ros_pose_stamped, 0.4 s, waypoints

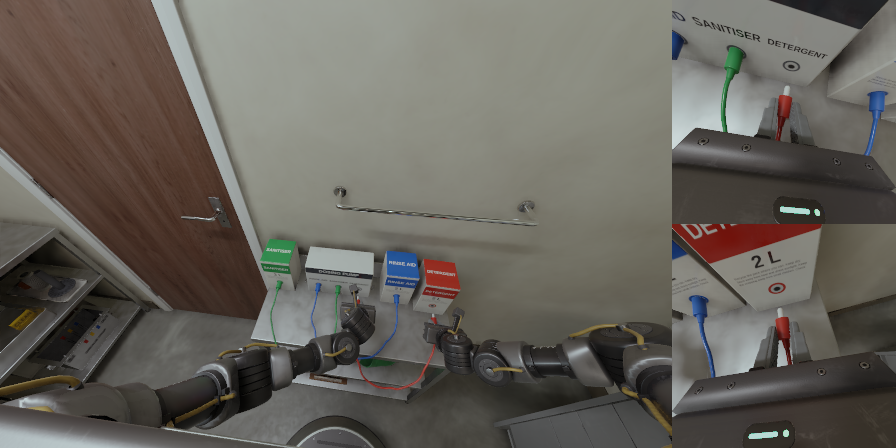R 496 -293 69, 67 -6 -74, -8 -100 0, 17. L 538 -26 69, 67 -1 -74, -2 -100 0, 17. Base. Camera 131 9 880, 71 8 -70, 11 -99 0
right_pose: {position: {x: 0.4965, y: -0.2930, z: 0.0694}, orientation: {x: 0.932, y: -0.039, z: 0.360, w: 0.016}}
right_gripper: {position: 0.0174}
left_pose: {position: {x: 0.5382, y: -0.0258, z: 0.0694}, orientation: {x: 0.934, y: -0.008, z: 0.357, w: 0.004}}
left_gripper: {position: 0.0174}
base: {forward: 0.0000, left: 0.0000, turn_left: 0.000}

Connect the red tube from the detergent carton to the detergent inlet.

right_pose: {position: {x: 0.5152, y: -0.2957, z: 0.0687}, orientation: {x: 0.932, y: -0.034, z: 0.360, w: 0.014}}
right_gripper: {position: 0.0004}
left_pose: {position: {x: 0.5570, y: -0.0261, z: 0.0692}, orientation: {x: 0.934, y: -0.008, z: 0.357, w: 0.004}}
left_gripper: {position: 0.0002}
base: {forward: -0.0001, left: 0.0000, turn_left: 0.000}
